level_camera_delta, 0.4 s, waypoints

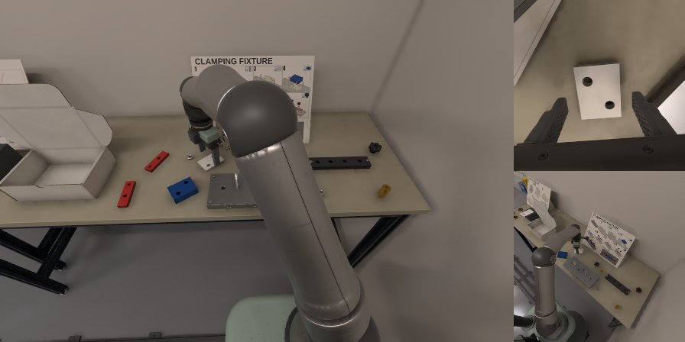R -161 503 523, 0 100 0, 67 0 -74, 75. Camera 547, 0 75 66, 100 0 0

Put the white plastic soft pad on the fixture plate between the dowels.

R500531501500500500493
